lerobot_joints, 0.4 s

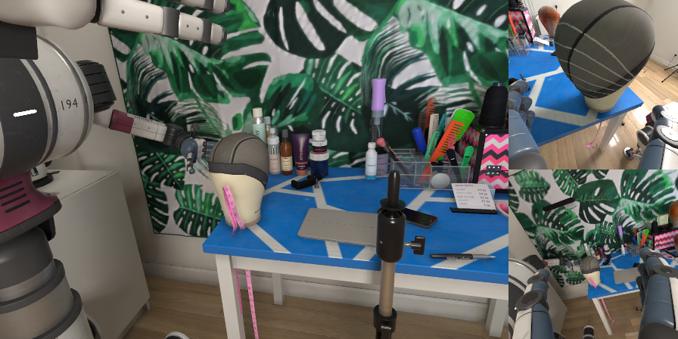R joints 144 56 47 113 26 -46 4, 460 -80 536, -3 100 -7, 98 1 -21, 126, tips 0 -75 145, 23 74 147, 0 74 147, -23 74 147. L joints 106 147 56 99 -24 -60 -19, 201 568 157, 86 -39 -33, -41 -91 0, 126, tips 0 93 133, 23 -91 135, 0 -91 135, -23 -91 135. Torso joints 214. Camera 637 -337 475, -30 89 -34, 96 28 -9
{"right_j1.pos": 143.7, "right_j2.pos": 56.4, "right_j3.pos": 47.0, "right_j4.pos": 113.1, "right_j5.pos": 26.0, "right_j6.pos": -46.4, "right_j7.pos": 4.1, "right_grip.pos": 100, "right_thumb_x.pos": 0.0, "right_thumb_y.pos": -75.3, "right_thumb_z.pos": 145.1, "right_index_x.pos": 23.0, "right_index_y.pos": 73.6, "right_index_z.pos": 146.7, "right_middle_x.pos": 0.0, "right_middle_y.pos": 73.6, "right_middle_z.pos": 146.7, "right_ring_x.pos": -23.0, "right_ring_y.pos": 73.6, "right_ring_z.pos": 146.7, "left_j1.pos": 105.8, "left_j2.pos": 146.7, "left_j3.pos": 56.0, "left_j4.pos": 99.4, "left_j5.pos": -23.7, "left_j6.pos": -60.1, "left_j7.pos": -19.0, "left_grip.pos": 100, "left_thumb_x.pos": 0.0, "left_thumb_y.pos": 92.9, "left_thumb_z.pos": 133.1, "left_index_x.pos": 23.0, "left_index_y.pos": -91.1, "left_index_z.pos": 135.0, "left_middle_x.pos": 0.0, "left_middle_y.pos": -91.2, "left_middle_z.pos": 135.0, "left_ring_x.pos": -23.0, "left_ring_y.pos": -91.2, "left_ring_z.pos": 135.0, "t1.pos": 213.9}

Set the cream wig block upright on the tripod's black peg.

{"right_j1.pos": 143.5, "right_j2.pos": 56.4, "right_j3.pos": 46.9, "right_j4.pos": 113.1, "right_j5.pos": 26.0, "right_j6.pos": -46.4, "right_j7.pos": 3.9, "right_grip.pos": 100, "right_thumb_x.pos": 0.0, "right_thumb_y.pos": -75.3, "right_thumb_z.pos": 145.1, "right_index_x.pos": 23.0, "right_index_y.pos": 73.6, "right_index_z.pos": 146.8, "right_middle_x.pos": 0.0, "right_middle_y.pos": 73.6, "right_middle_z.pos": 146.8, "right_ring_x.pos": -23.0, "right_ring_y.pos": 73.6, "right_ring_z.pos": 146.8, "left_j1.pos": 110.7, "left_j2.pos": 147.3, "left_j3.pos": 33.0, "left_j4.pos": 100.7, "left_j5.pos": 0.2, "left_j6.pos": -47.5, "left_j7.pos": -50.4, "left_grip.pos": 100, "left_thumb_x.pos": 0.0, "left_thumb_y.pos": 93.1, "left_thumb_z.pos": 132.9, "left_index_x.pos": 23.0, "left_index_y.pos": -91.4, "left_index_z.pos": 134.8, "left_middle_x.pos": 0.0, "left_middle_y.pos": -91.4, "left_middle_z.pos": 134.8, "left_ring_x.pos": -23.0, "left_ring_y.pos": -91.4, "left_ring_z.pos": 134.8, "t1.pos": 214.7}
